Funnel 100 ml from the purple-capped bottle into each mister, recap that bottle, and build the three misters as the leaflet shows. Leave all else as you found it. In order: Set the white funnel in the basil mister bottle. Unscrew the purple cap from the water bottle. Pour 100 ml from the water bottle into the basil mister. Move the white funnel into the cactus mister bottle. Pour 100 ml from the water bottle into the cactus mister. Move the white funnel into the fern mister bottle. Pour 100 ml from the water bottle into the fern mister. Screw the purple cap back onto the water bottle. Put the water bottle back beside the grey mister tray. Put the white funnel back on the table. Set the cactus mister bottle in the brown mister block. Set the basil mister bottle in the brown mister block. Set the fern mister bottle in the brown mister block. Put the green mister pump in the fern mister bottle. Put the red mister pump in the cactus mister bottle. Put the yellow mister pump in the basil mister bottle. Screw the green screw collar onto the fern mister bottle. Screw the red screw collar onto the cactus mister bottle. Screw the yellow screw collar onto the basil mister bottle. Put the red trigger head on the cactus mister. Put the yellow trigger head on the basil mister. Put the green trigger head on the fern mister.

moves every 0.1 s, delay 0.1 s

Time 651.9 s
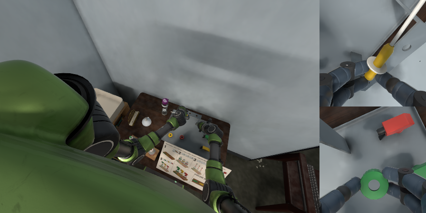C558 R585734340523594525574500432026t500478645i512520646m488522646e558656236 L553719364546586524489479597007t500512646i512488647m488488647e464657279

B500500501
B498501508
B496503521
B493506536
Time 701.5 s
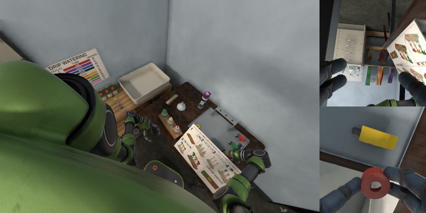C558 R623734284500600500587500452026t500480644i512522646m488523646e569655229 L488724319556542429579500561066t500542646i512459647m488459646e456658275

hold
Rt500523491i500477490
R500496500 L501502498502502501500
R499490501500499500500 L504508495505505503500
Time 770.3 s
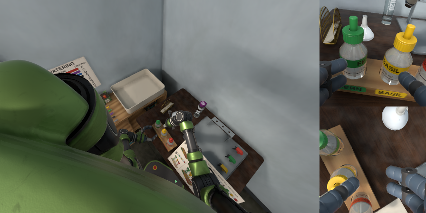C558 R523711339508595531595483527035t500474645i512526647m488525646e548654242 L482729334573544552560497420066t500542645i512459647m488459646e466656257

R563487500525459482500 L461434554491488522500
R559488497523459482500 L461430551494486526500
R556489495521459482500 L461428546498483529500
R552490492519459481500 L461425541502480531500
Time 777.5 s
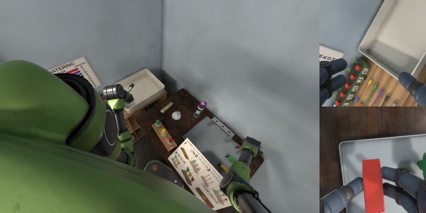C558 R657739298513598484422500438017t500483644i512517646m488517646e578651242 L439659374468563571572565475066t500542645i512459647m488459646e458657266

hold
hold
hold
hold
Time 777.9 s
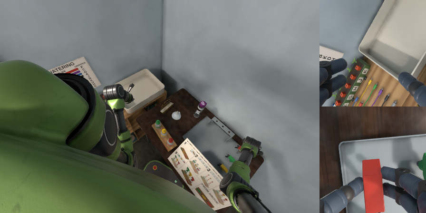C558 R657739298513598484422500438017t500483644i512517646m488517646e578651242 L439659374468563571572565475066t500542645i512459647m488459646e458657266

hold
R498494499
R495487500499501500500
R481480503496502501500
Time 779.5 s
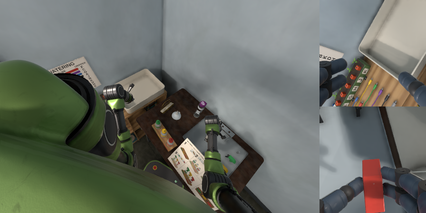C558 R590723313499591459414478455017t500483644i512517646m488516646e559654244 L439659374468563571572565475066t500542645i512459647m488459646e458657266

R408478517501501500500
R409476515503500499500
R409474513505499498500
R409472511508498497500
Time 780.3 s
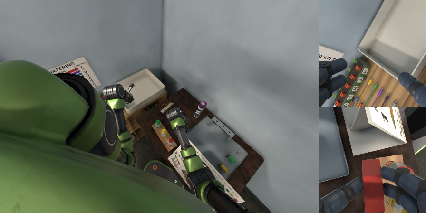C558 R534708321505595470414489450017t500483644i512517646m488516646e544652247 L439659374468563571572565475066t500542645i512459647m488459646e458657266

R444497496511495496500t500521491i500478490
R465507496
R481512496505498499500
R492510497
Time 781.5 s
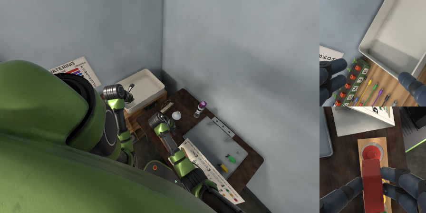C558 R515709321511598483416500445017t500483644i512517646m488516646e537652245 L439659374468563571572565475066t500542645i512459647m488459646e458657266

hold
hold
R501499499
hold
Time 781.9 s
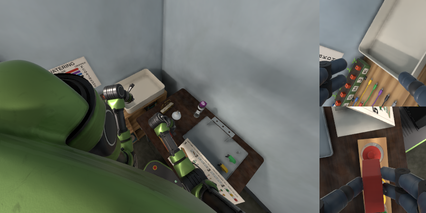C558 R515709321511598483416500445017t500483644i512517646m488516646e537652245 L439659374468563571572565475066t500542645i512459647m488459646e458657266

hold
hold
hold
hold
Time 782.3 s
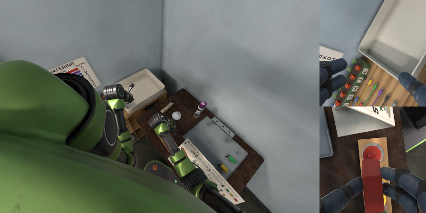C558 R515709321511598483416500445017t500483644i512517646m488516646e537652245 L439659374468563571572565475066t500542645i512459647m488459646e458657266

R502500495
R505501490
R509502484
R511502481
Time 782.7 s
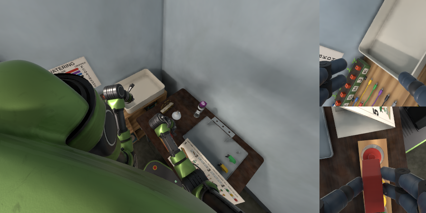C558 R517709319511598483416500445017t500483644i512517646m488516646e538653243 L439659374468563571572565475066t500542645i512459647m488459646e458657266

R510503483
R507504488
R504504493
R502504497t500521492m500478490
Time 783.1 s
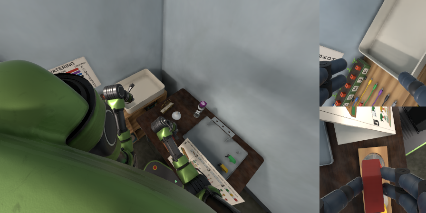C558 R519710315511598483416500445017t500483644i512517646m488516646e540654240 L439659374468563571572565475066t500542645i512459647m488459646e458657266

R501505499
R500506499
R500505498
R500504498
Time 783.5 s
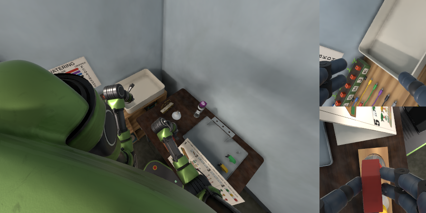C558 R519712314511598483416500445017t500482645i512516646m488515646e541654239 L439659374468563571572565475066t500542645i512459647m488459646e458657266

Rt500523490m500480491
hold
hold
hold
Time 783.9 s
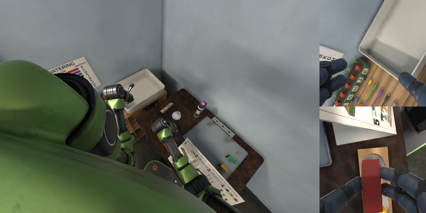C558 R519713314511598483416500445017t500482645i512516646m488515646e541654239 L439659374468563571572565475066t500542645i512459647m488459646e458657266

R500503499
R500506499
R500509499
R501511498
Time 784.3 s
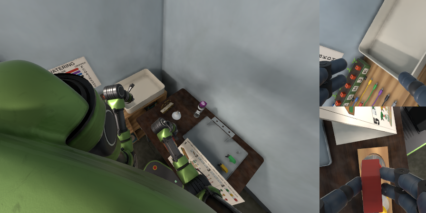C558 R519714315511598483416500445017t500482645i512516646m488515646e541654239 L439659374468563571572565475066t500542645i512459647m488459646e458657266

R501513498
R501513498
R501513498
R501513498t500525488i500481492m500482492
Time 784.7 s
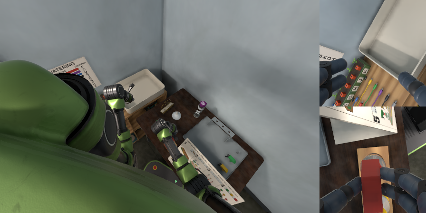C558 R519716315511598483416500445017t500482644i512516645m488515646e540654240 L439659374468563571572565475066t500542645i512459647m488459646e458657267

hold
hold
R501506498
R501503497
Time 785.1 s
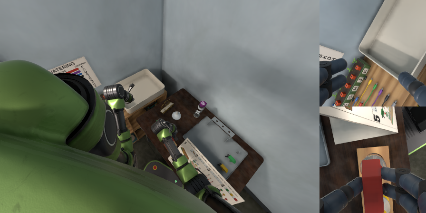C558 R519717315511598483416500445017t500483644i512517645m488516645e540654241 L439659374468563571572565475066t500542645i512459647m488459646e458657267

R501499497
R501495498
R501492498
R501491498
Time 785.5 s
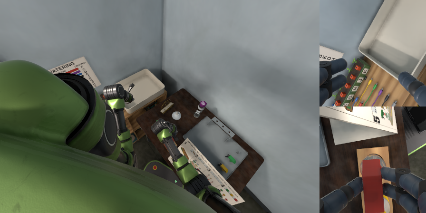C558 R519716314511598483416500445017t500483644i512517646m488516646e540654240 L439659374468563571572565475066t500542645i512459647m488459646e458657266

R500492498
R500495498
hold
hold
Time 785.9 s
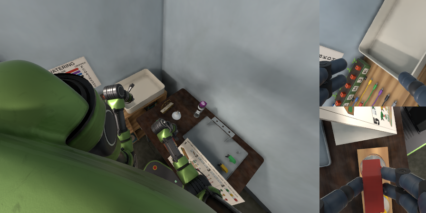C558 R519714314511598483416500445017t500483644i512517646m488516646e541654239 L439659374468563571572565475066t500542645i512459647m488459646e458657266

hold
hold
hold
hold
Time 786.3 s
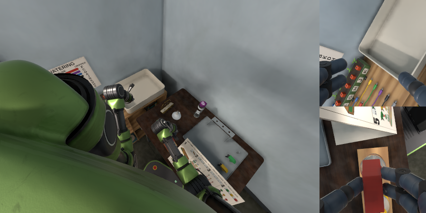C558 R519714314511598483416500445017t500483644i512517646m488517646e541654239 L439659374468563571572565475066t500542645i512459647m488459646e458657266

hold
hold
hold
R500502499
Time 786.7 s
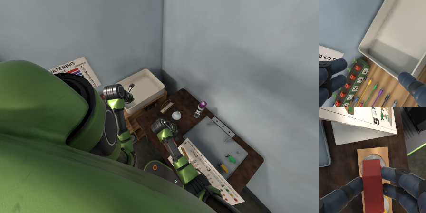C558 R519714314511598483416500445017t500483644i512517646m488517646e541654239 L439659374468563571572565475066t500542645i512459647m488459646e458657266

R500505499t500518492i500484494m500485494
R500505499t500506498i500495499m500495499
Rt500499500i500501500m500501500
R501501499t500498500i500502500m500502500
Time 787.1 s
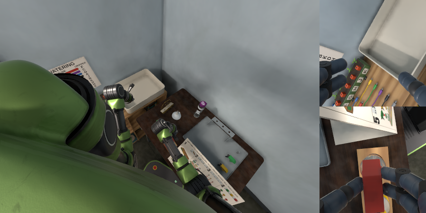C558 R519716314511598483416500445018t500482644i512518646m488517646e540654239 L439659374468563571572565475066t500542645i512459647m488459646e458657266

Rt500497500i500503500m500503500
Rt500497500i500504500m500504500
Rt500494501i500506500m500506500
hold
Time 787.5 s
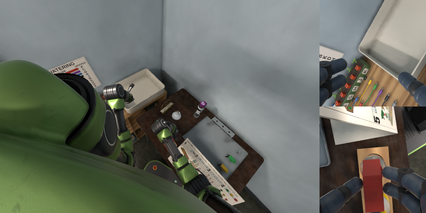C558 R519716315511598483416500445026t500478644i512521646m488521646e540654239 L439659374468563571572565475066t500542645i512459647m488459646e458657266

Rt500496501m500504500
Ri500502500
hold
Rt500499500
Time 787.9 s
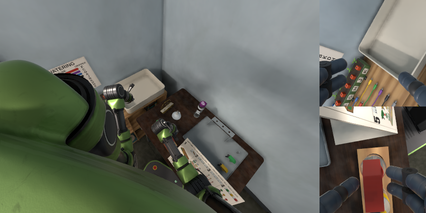C558 R519716315511598483416500445035t500474645i512525646m488525646e541654239 L439659374468563571572565475066t500542645i512459647m488459646e458657266

hold
hold
hold
hold
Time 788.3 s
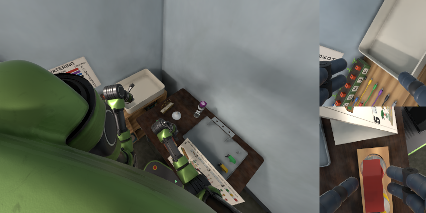C558 R519716315511598483416500445036t500473645i512526646m488526646e541654239 L439659374468563571572565475066t500542645i512459647m488459646e458657266

hold
hold
hold
hold
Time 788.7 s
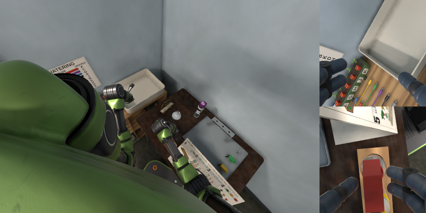C558 R519716315511598483416500445036t500473645i512526646m488526646e541654239 L439659374468563571572565475066t500542645i512459647m488459646e458657266

hold
hold
hold
hold
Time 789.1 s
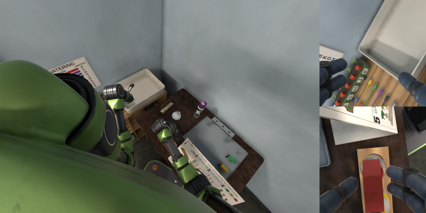C558 R519716315511598483416500445036t500473645i512526646m488526646e541654239 L439659374468563571572565475066t500542645i512459647m488459646e458657266

hold
hold
hold
hold
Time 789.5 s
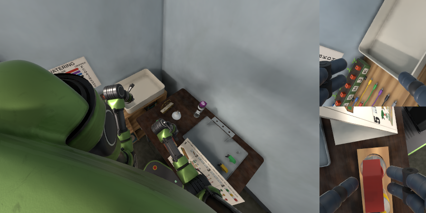C558 R519716315511598483416500445036t500473645i512526646m488526646e541654239 L439659374468563571572565475066t500542645i512459647m488459646e458657266

hold
hold
hold
hold
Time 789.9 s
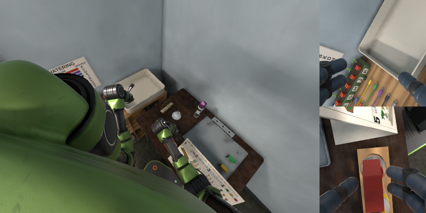C558 R519716315511598483416500445036t500473645i512526646m488526646e541654239 L439659374468563571572565475066t500542645i512459647m488459646e458657266

hold
hold
hold
hold
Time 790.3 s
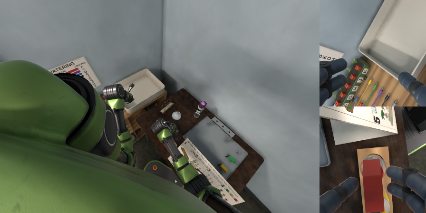C558 R519716315511598483416500445036t500473645i512526646m488526646e541654239 L439659374468563571572565475066t500542645i512459647m488459646e458657266

hold
hold
hold
hold
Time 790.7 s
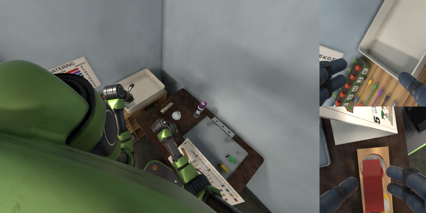C558 R519716315511598483416500445036t500473645i512526646m488526646e541654239 L439659374468563571572565475066t500542645i512459647m488459646e458657266

hold
hold
hold
hold
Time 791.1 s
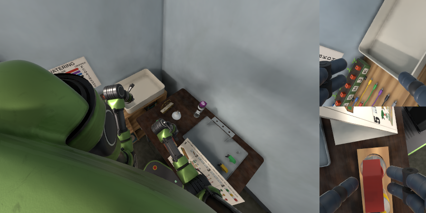C558 R519716315511598483416500445036t500473645i512526646m488526646e541654239 L439659374468563571572565475066t500542645i512459647m488459646e458657266

hold
hold
hold
hold
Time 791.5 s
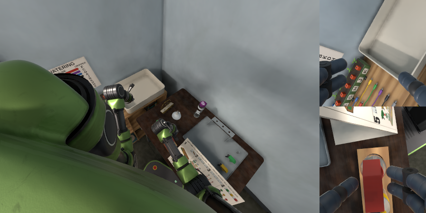C558 R519716315511598483416500445036t500473645i512526646m488526646e541654239 L439659374468563571572565475066t500542645i512459647m488459646e458657266

hold
hold
hold
hold
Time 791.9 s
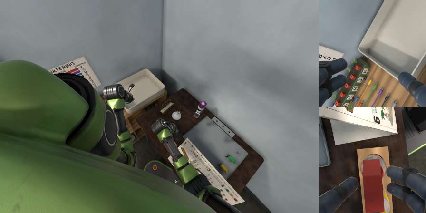C558 R519716315511598483416500445036t500473645i512526646m488526646e541654239 L439659374468563571572565475066t500542645i512459647m488459646e458657266

hold
hold
hold
hold
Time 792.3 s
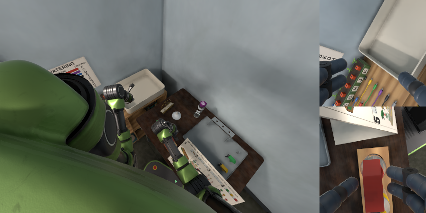C558 R519716315511598483416500445036t500473645i512526646m488526646e541654239 L439659374468563571572565475066t500542645i512459647m488459646e458657266

hold
hold
hold
hold
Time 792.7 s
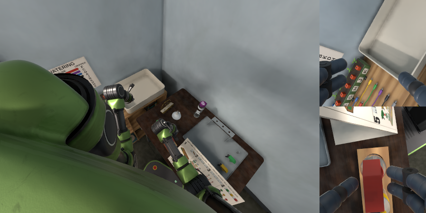C558 R519716315511598483416500445036t500473645i512526646m488526646e541654239 L439659374468563571572565475066t500542645i512459647m488459646e458657266

hold
hold
hold
R500494498
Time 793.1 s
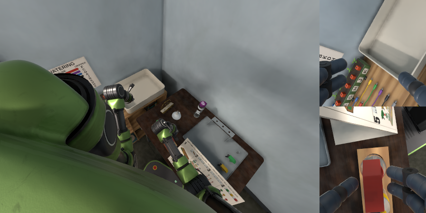C558 R519716315511598483416500445036t500473645i512526646m488526646e541654239 L439659374468563571572565475066t500542645i512459647m488459646e458657266

R500487498
R500476498500499500500
R500467499500496500500
R500465499500487500500
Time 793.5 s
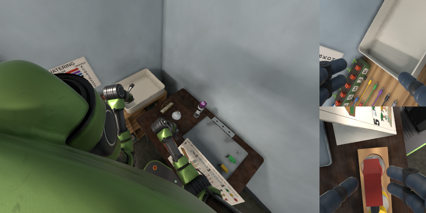C558 R519710315511598483417500444036t500473645i512526646m488526646e541654239 L439659374468563571572565475066t500542645i512459647m488459646e458657266

R500469498500478500500
R500477498500476500500
R501485498500479500500
R501491498500486500500
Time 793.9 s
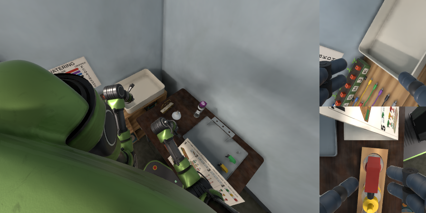C558 R519702315515598486432500427036t500473645i512526646m488526646e542655235 L439659374468563571572565475066t500542645i512459647m488459646e458657266

hold
hold
R500499499
hold
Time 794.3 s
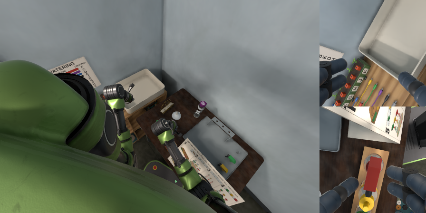C558 R519701314516598487437500423036t500473645i512526646m488526646e543656234 L439659374468563571572565475066t500542645i512459647m488459646e458657266

hold
hold
R500498499 L500498498
R500493499e500493501 L500492498e500493499
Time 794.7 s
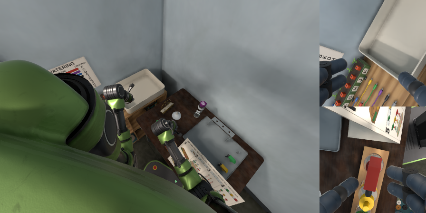C558 R519701314516598487437500423036t500473645i512526646m488526646e543656234 L439659374468563571572565475066t500542645i512459647m488459646e458657266

R500485499e500485501 L500485499e500485499
R500480499e500479500 L501479499e500479499
R501481498e500481500 L501481498e500481498
R501488498
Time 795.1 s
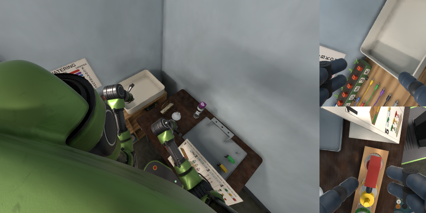C558 R519701315516598487437500423036t500473645i512526646m488526646e543656234 L439659374468563571572565475066t500542645i512459647m488459646e458657266

hold
hold
L500498499
hold
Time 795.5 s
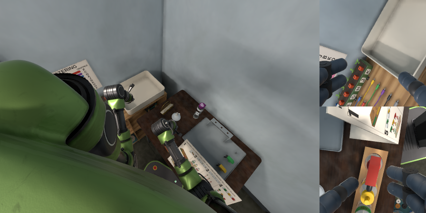C558 R519701315516598487437500423036t500473645i512526646m488526646e543656234 L439659374468563571572565475066t500542645i512459647m488459646e458657266

hold
hold
hold
B498500501
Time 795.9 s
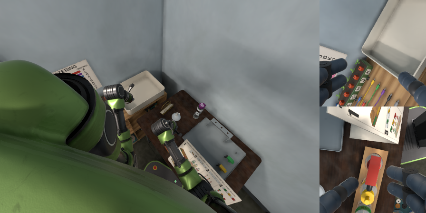C558 R519701315516598487437500423036t500473645i512526646m488526646e543656234 L439659374468563571572565475066t500542645i512459647m488459646e458657266

B489502509
B474504523
L497498495501500500500 B461506534
B457506537
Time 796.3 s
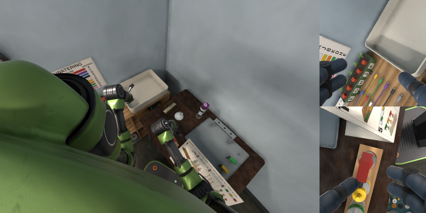C559 R518701313515598486437499423036t500473645i512526646m488526646e541655232 L438659372468563571572565475066t500542645i512459647m488459646e457657265

B462506532
B475504521
hold
hold
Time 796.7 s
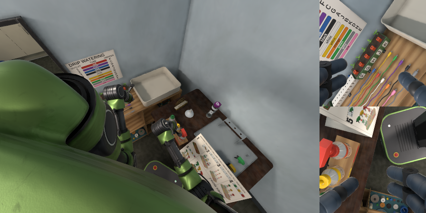C558 R521700316517598488437501423036t500473645i512526646m488526646e548656239 L441659375469562572573564476066t500542645i512459647m488459646e463658270

hold
hold
hold
hold
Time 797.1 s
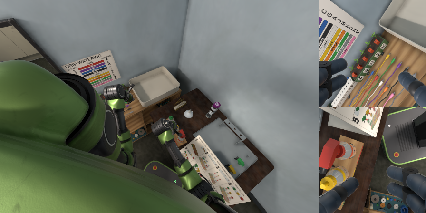C559 R518701313515598486437499423036t500473645i512526646m488526646e541656232 L438660373468563571572565475066t500542645i512459647m488459646e456657263

hold
hold
hold
hold
